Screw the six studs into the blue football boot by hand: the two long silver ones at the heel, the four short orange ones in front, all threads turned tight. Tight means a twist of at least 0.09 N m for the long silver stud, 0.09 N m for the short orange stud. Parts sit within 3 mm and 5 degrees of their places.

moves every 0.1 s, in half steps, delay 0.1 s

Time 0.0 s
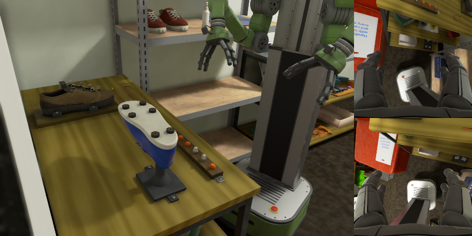C528 R541589530499587451430534562126t518426647i518574647m482574647r482426647e593579596 L608589475439579493449468580126t518574647i518426647m482426647r482574647e656580544

hold
R500494500 L500494500
R500482500e500482500 L500482500e500482500
R500466500e500466500 L500466500e500466500
R500450502e498454498 L502450500e500456498
R502446502e496452498 L502446500e498454494
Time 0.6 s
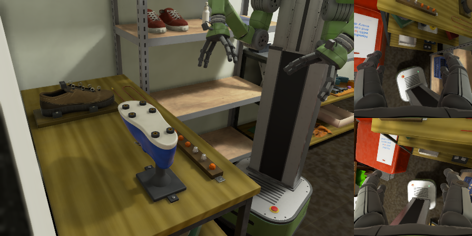C528 R541584530499587451430534562126t518426647i518574647m482574647r482426647e593576596 L607584475439579493449468580126t518574647i518426647m482426647r482574647e656577544

R500446500e498450498 L500446500e500452498
R500450500e500452500 L500450502e500452500
R500454500e500454500 L500454502e500454502
R500464500e504458502 L500464500e500456506
R500478500e506470504 L500478500e500466508
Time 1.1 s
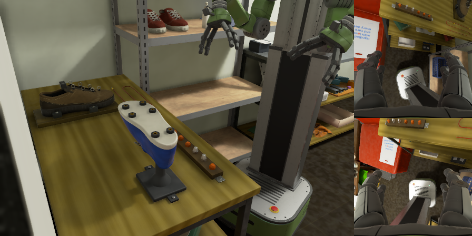C528 R541570530499587451429534562126t518426647i518574647m482574647r482426647e593561595 L607570475439579493449468580126t518574647i518426647m482426647r482574647e656562543

hold
hold
R502500500
hold
hold
hold
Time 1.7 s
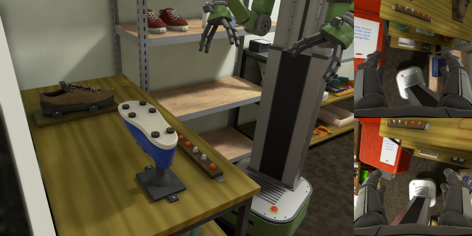C528 R541569530499587451430534562126t518426647i518574647m482574647r482426647e593559596 L607569475439579493449468580126t518574647i518426647m482426647r482574647e656561544

Re496508496 Le500498500
hold
hold
hold
B501500499
L502500500 B508498492
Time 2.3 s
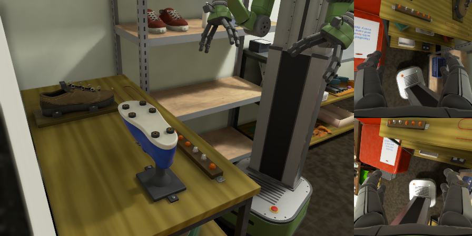C528 R541569530499587451430534562126t518426647i518574647m482574647r482426647e593560595 L607569475439579493449468580126t518574647i518426647m482426647r482574647e656560544

B519495479
B532492464
B543489451
B551487443
B555485439
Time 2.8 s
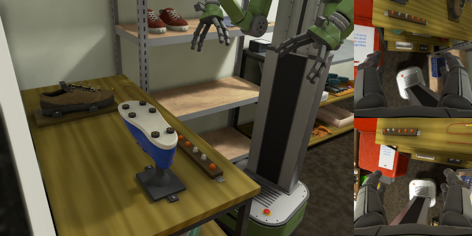C528 R529569533494587451435534568126t518426647i518574647m482574647r482426647e585561592 L591569471438579498457468584126t518574647i518426647m482426647r482574647e644561535

R496500502 B555485439
B552485442
B545488449
B535491459
B523494473
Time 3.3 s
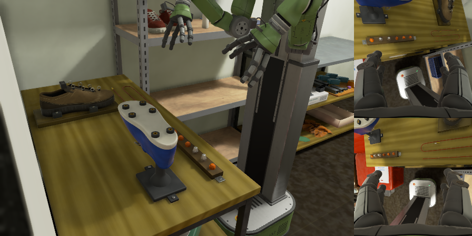C528 R497570539485587454451534580126t518426647i518574647m482574647r482426647e567560586 L545570466440579511475468591126t518574647i518426647m482426647r482574647e612560518

B511497488
hold
hold
hold
hold
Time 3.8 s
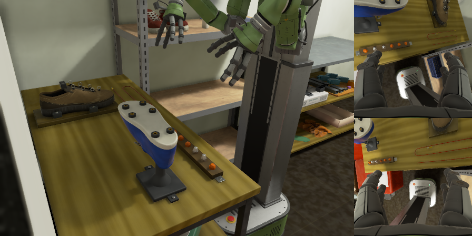C528 R492569543482587454455534583126t518426647i518574647m482574647r482426647e563560585 L536569468441579514480468593126t518574647i518426647m482426647r482574647e605560516

hold
hold
hold
hold
hold
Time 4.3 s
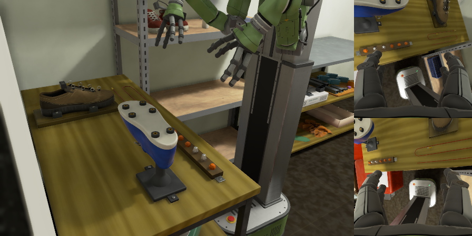C528 R491569542483587454455534583126t518426647i518574647m482574647r482426647e563560585 L535569467441579514480468593126t518574647i518426647m482426647r482574647e605560515

L499502486508488496500t500498500i500502500m500502500r500498500
L494506470516474491500t500492500i500508500m500508500r500492500e487500477
L487510455525458487500t500488500i500512500m500512500r500488500e480502463
Re502500500 L485516443533446482500t500489500i500511500m500511500r500489500e473504451
L482520433537434480500t500492500i500511500m500511500r500489500
